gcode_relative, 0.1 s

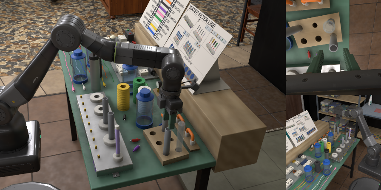R 666 -247 187, 1 0 -100, 8 -100 0, 44. Base. Camera 330 -1166 957, 21 80 -56, 97 -23 2

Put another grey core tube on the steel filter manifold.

G91 G1 X0.3 Y0.0 Z-3.4
